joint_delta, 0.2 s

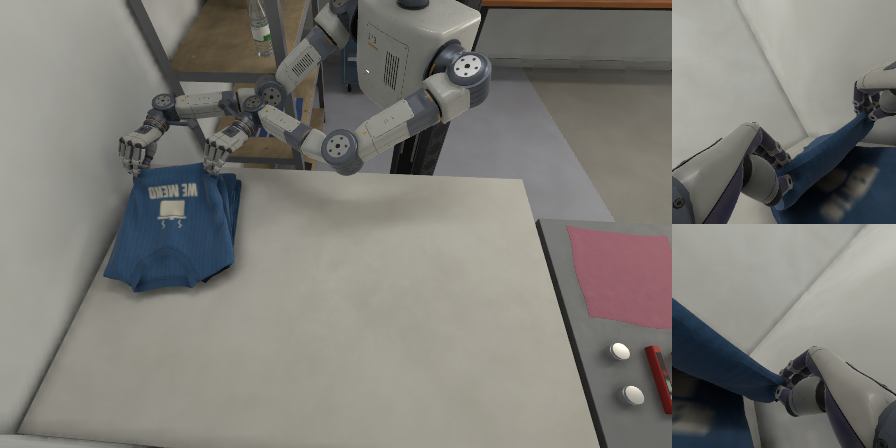R joints 55 7 28 43 -116 61 94, 816 -262 924, 63 41 -66, 50 44 75, 0, tips 21 47 122, 23 63 128, 4 48 123, -12 47 122, -28 49 109. L joints 64 -15 -86 64 -20 -99 102, 651 -134 936, 71 17 -68, -59 -37 -71, 2, tips 13 -31 123, 22 -48 125, 2 -48 126, -13 -47 121, -28 -87 110. Torso joints 648. Base. Camera 746 607 1641, -31 -44 -84, -79 61 -2

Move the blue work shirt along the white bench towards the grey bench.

R473505503517507504491500t499529482i496468486m500494497r500500500l500500500 L478497489503490518516498t507465484i496522489m504511493r500501500l500499499 B500500500
